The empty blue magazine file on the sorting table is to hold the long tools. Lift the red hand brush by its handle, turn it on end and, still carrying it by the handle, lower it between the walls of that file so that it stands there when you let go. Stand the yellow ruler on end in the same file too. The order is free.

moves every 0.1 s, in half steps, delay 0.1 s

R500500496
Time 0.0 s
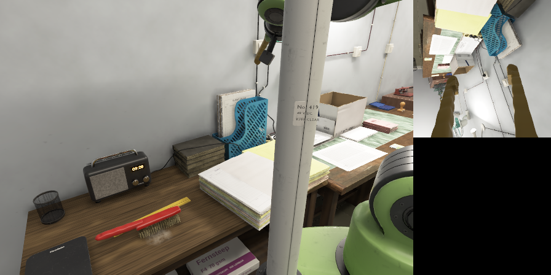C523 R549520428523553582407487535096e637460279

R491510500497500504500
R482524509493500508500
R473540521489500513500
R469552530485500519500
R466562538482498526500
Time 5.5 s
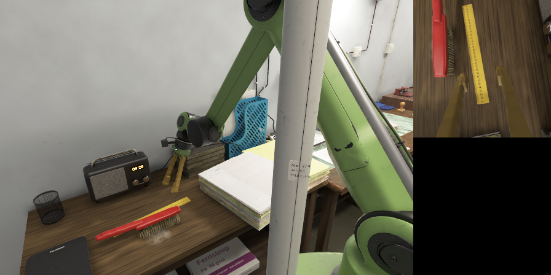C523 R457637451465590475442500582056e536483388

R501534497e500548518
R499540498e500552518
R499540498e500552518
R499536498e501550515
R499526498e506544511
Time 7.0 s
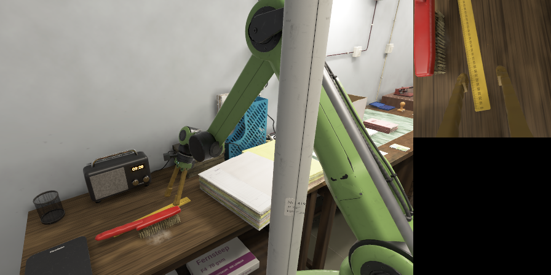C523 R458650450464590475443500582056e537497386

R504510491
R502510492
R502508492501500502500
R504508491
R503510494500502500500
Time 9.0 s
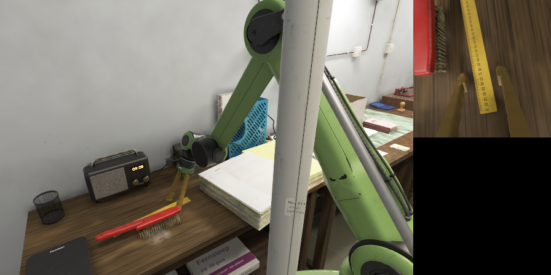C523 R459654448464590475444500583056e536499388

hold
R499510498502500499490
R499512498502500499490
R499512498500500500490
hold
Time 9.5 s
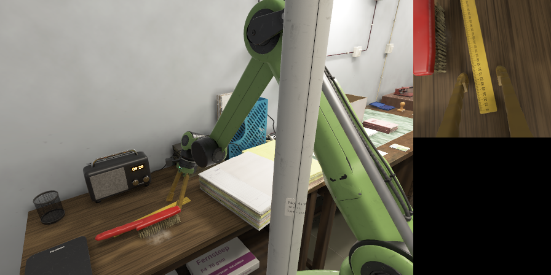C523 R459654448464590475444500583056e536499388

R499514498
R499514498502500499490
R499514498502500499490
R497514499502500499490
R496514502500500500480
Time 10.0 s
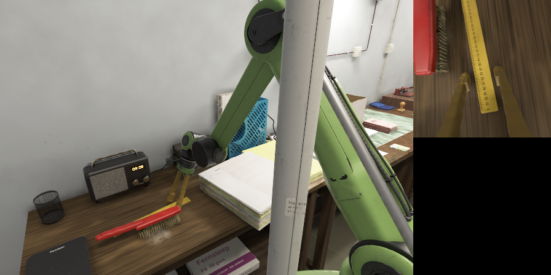C523 R460654447464590475444500583045e536498387

hold
hold
R501514493502500499500
hold
R500512496
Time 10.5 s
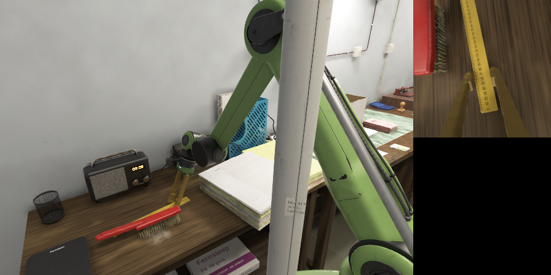C523 R459654448463590475444500583030e536498388

hold
hold
R497512499500504500500
R495514503500510500500
R491514509502518499500
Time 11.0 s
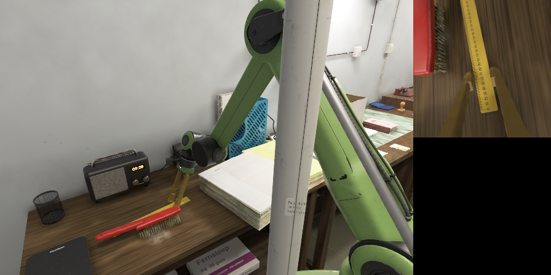C523 R459654448463590476445500583030e536498388

R489514517502524499500
R485514524502530499500
R486514528502532499500
R490514532503534496500
R495514537503534494500
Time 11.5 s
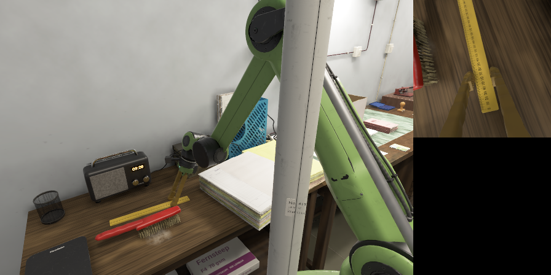C523 R457654454459590487470500595030e537498386

R508514536504532491500
R526514532504530486500
R548516513503530485500
R564514484501530486500
R571514460501532486500
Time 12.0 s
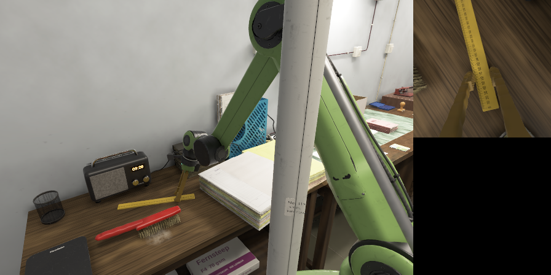C523 R464654459466594498494500600030e538496385

R565514447501534488500
R557514440499534494500
R548514438498532496500
R544514438498532496500
R538514439498534496500
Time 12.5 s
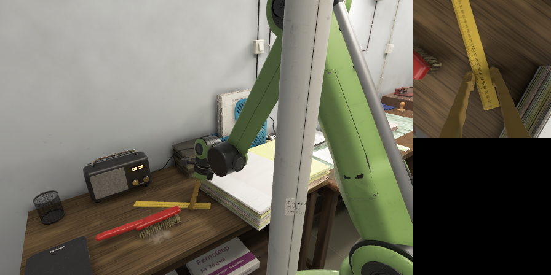C523 R480654445472596508524499597030e545488374

R533514444496534497500
R532514445496534497500
R529514444497534499500
R527512445497534499500
R526512447497534499500
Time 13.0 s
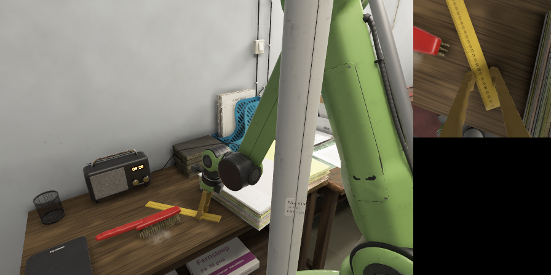C523 R489654431476596516553499585030e548483365

R526512447497536499500
R524512447497536499500
R521514450497534499500
R519512451497534499500
R519512456497530499500
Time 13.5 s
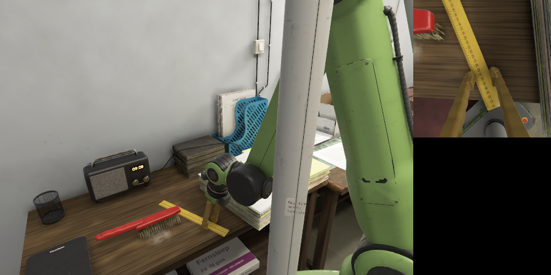C523 R495654418482596522576499565030e550481357

R516512462497526499500
R511512469497520499500
R505512479498514501500
hold
hold
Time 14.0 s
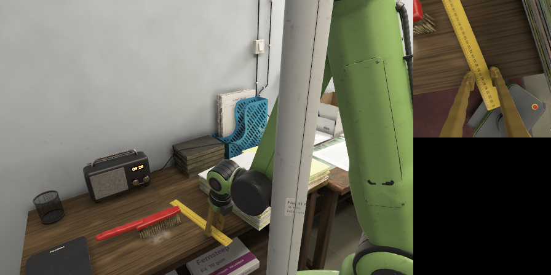C523 R499654411486596524586499550030e551479352

hold
R499504498500500500514
R500506496497500499500
R507506487496496497500
R516508480494490497500
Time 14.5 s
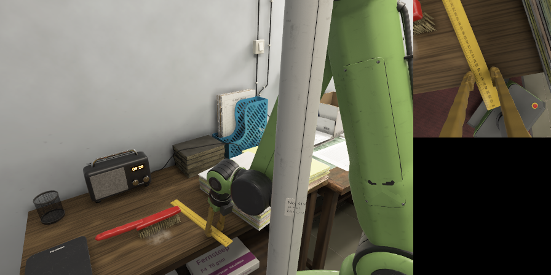C523 R499654410487596523586499551033e551479352

R522508473490484494500
R522510473486480491500
R523514472486480491500
R521518475489484492500
R519526476493492495500
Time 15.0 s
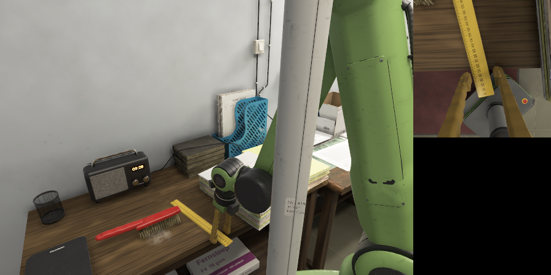C523 R504655405490599513577500564044e553479352

R512524484496498497500
R507512492
hold
R499502498
R499502498500500500460
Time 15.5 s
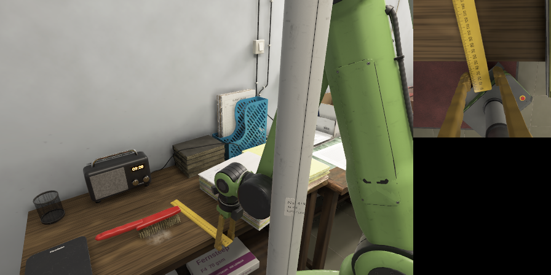C523 R507658402491599510575500566044e550480356

R499502498500500500460
R498502496500500500460
R498502496500500500460
R499502498500500500464
hold
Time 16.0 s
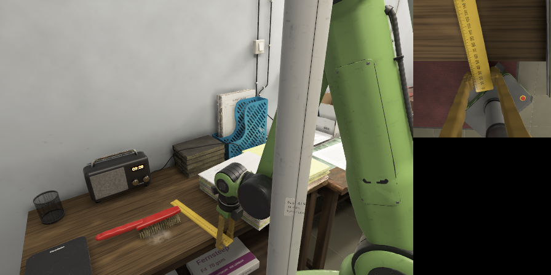C523 R507659402491599510575500566031e550480356

hold
hold
hold
hold
hold
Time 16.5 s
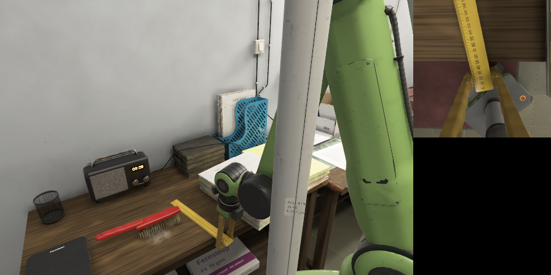C523 R507659402491599510575500566031e550480356

hold
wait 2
R499498498
R499486498e498488517
R499468498e498470517
R499454498e502458512
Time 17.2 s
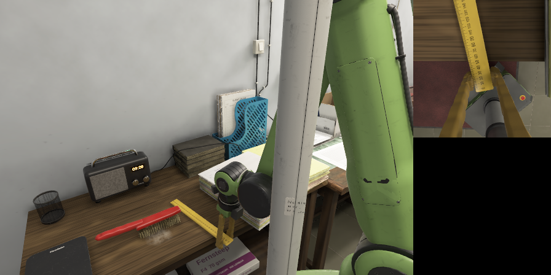C523 R507657402491599510575500566031e550479355

R499452498e508458507
R498456496e506460511
R498466496e493466522
R499480498e485476531
hold
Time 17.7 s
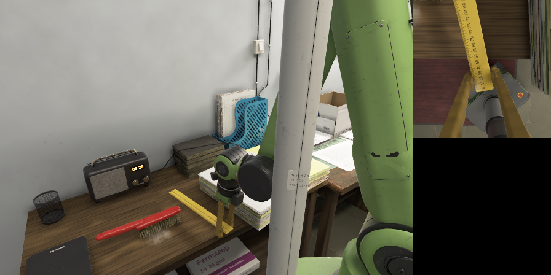C523 R507645402491599510575500566031e551467354

hold
hold
hold
hold
R489492517503498496500
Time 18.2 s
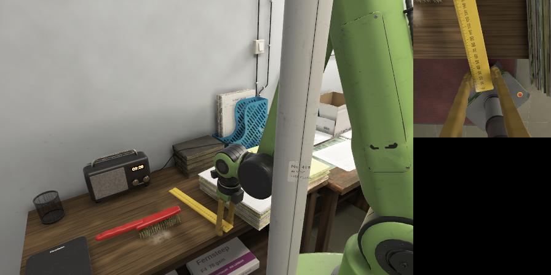C523 R507644402491599510575500566031e550465356

R480480538503494494500
R474470557507486487500
R476462570511480483500
R478456578514476479500
R487452582516474478500
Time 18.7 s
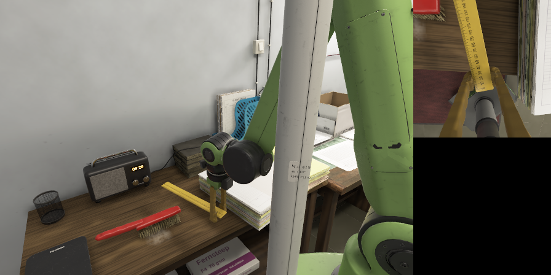C523 R502636416501599514567489574031e552464354

R496452586515472476500
R502454585513472477500
R508454587512472476500
R513450588512472476500
R519450590510470476500
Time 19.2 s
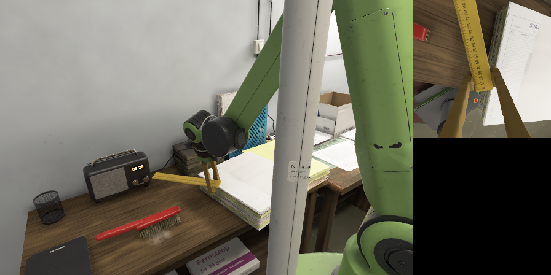C523 R502623440517595526540469586031e553464355

R524448592510470476500
R526446591510472476500
R526444591508472477500
R525440589507472478500
R526438586507474478500
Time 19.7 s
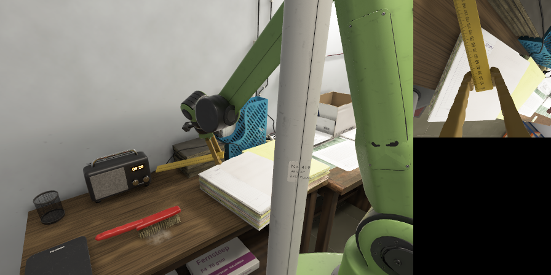C523 R508609463527589536512460591031e555464357

R526436586505474479500
R523434585503476480500
R520430584503478480500
R517428582502480478500
R516428580500482479500
